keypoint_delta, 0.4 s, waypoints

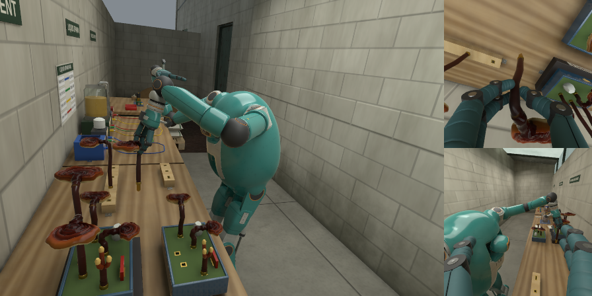R -258 127 1474, 54 7 -84, -84 -2 -55, 126, tips 0 -75 146, 12 74 147, -12 74 147. L -258 331 901, -28 95 -16, 57 3 -82, 5, tips 0 10 145, 12 -13 146, -12 -12 147. Base. Camera 616, 3 31 95, 100 -10 0

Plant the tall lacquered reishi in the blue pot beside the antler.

R500500500 L569513387518500490515500473t500492497i500506498m500509497 B500500500
